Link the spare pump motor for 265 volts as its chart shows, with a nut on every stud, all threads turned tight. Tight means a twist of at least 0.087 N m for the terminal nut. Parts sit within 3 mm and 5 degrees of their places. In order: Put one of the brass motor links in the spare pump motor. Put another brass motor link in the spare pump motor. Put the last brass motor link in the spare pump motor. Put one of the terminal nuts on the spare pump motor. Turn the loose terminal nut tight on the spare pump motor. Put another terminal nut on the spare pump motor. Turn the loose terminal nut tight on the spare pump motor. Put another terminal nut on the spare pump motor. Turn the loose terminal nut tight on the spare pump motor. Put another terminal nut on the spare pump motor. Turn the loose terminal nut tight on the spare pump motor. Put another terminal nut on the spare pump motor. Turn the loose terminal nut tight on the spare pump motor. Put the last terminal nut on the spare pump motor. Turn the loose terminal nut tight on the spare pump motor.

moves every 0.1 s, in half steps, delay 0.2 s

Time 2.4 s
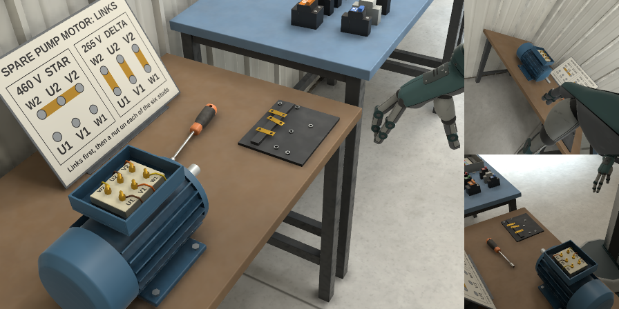C539 R559648440500600499403500524096t515488623i521606624m504606625e547517447

hold
Rm500498500
Ri498500500m500481499
Ri496500500m500456485
Ri495500500m501444462
Ri496500500m502456456
Rm502480467
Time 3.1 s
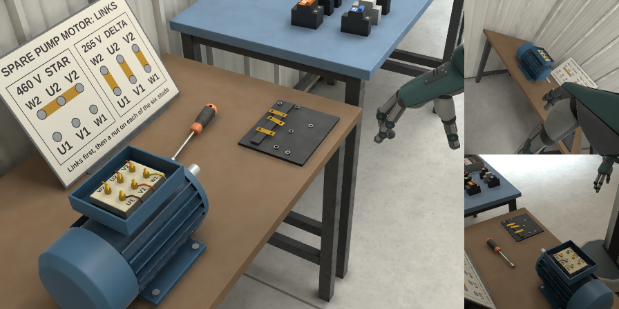C539 R559648440500600499403500524087t515488623i519605624m504575619e547517447

Rm501495485
Rm501498493
Rm500500495
Rm500500496 B500500496
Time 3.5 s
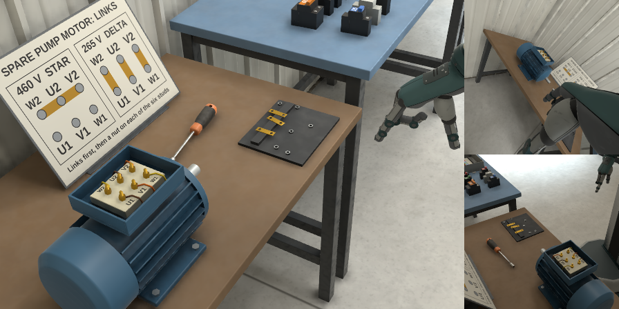C539 R559648440500600499403500524072t515488623i516605624m506544579e547517447

B500500489
B500500485
hold
B508500497
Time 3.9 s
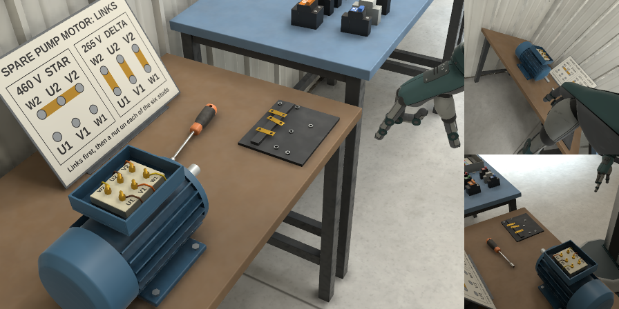C539 R560648442500600499403500526072t515488623i516605624m506544574e548517448

B522500501
B537500501
B548500501
B554500500
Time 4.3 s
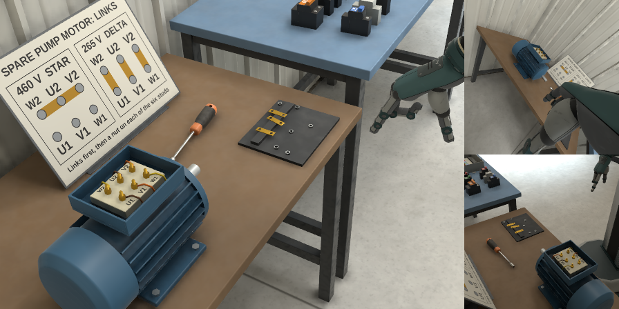C539 R557648446500600500404500527072t515488623i516605624m506544574e546518453

B553500500
B545500500
B533500501
B517500500
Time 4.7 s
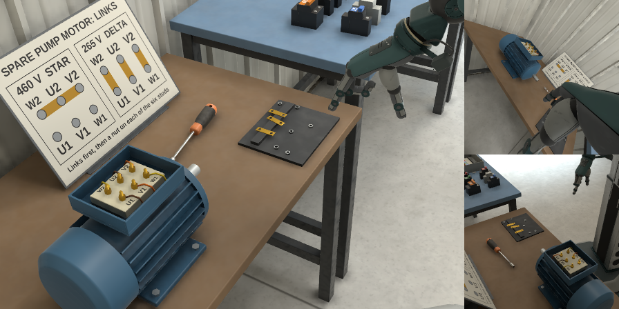C539 R541648465500600499404500527072t515488623i516605624m506544574e532517470

B505500498
B499500492
B499500484
B500500475
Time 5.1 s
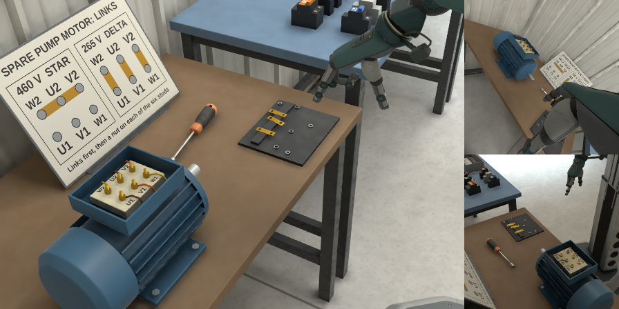C539 R537648470500600499404500527072t515488623i516605624m506544574e526517477

B500500467
B500500460
R503500499 B500500453
R502500501 B500500447
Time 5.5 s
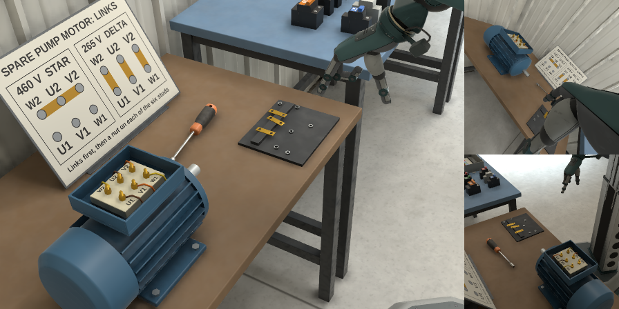C539 R540648476500600499406500535072t515488623i516605624m506544574e528517483

B500500441
B500500436
B500500430
B500500426
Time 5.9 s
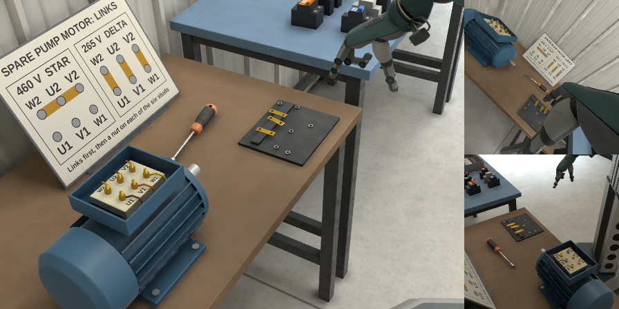C539 R546648488500600500414500550072t515488623i516605624m506544574e536518496

B500500424
B500500421
B500500419
R502500501 B500500418
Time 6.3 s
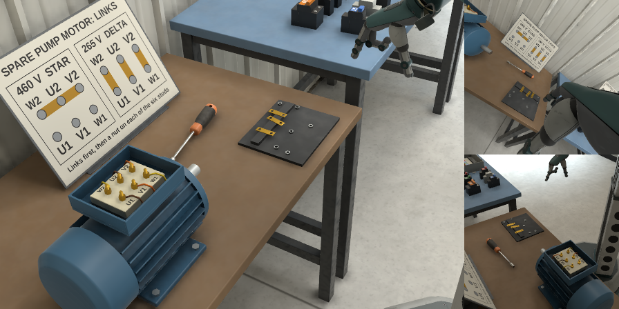C539 R558648502500600500427500569072t515488623i516605624m506544574e549518512

B500500418
B500500418
B500500419
B500500421
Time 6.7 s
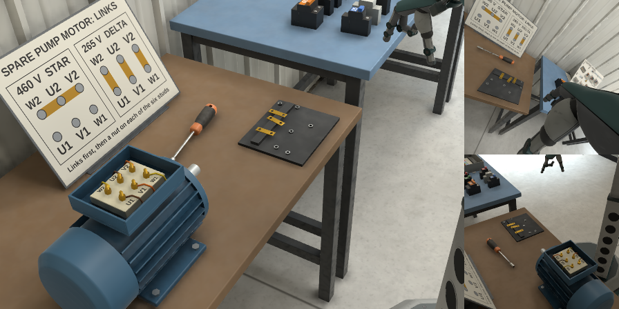C539 R575648515500600500447500585072t515488623i516605624m506544574e568518526

B500500425
B500500429
B500500433
B500500439
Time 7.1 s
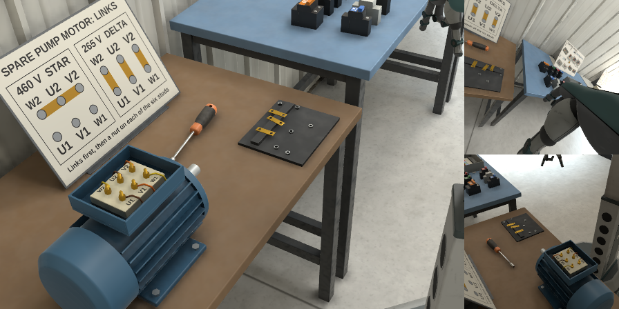C539 R592648522500600500468500595072t515488623i516605624m506544574e589518535

B500500444
B500500450
B500500457
B500500465
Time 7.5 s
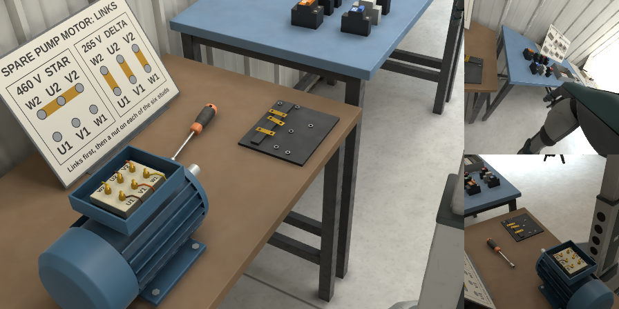C539 R607648525500600500486500599072t515488623i516605624m506544574e607518538

R498498499 B500500472
B500500480
R500500500 B500500488
hold
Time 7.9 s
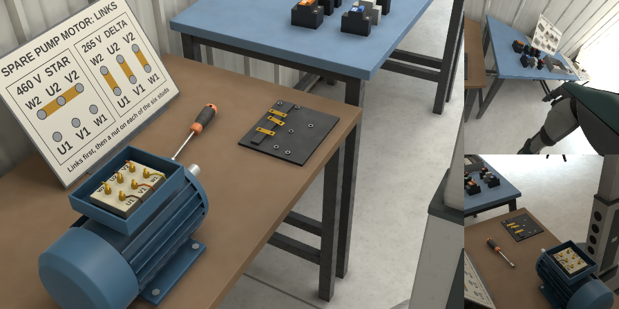C539 R615648525499600500496500600072t515488623i516605624m506544574e618517538

R500500500
hold
hold
R500500500t500501501i500498501
R496500500500498500500t500512502i500484500
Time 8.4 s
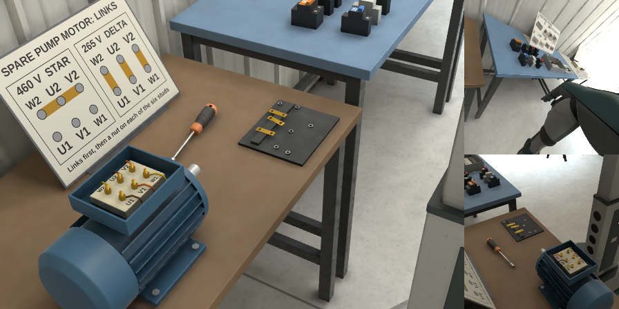C539 R616648525499600500497500600072t515488623i516605624m506544574e620517538

R494500499
Rt500513501
Rt500508500i500489486
Ri500489484
Rt500501497i500494489
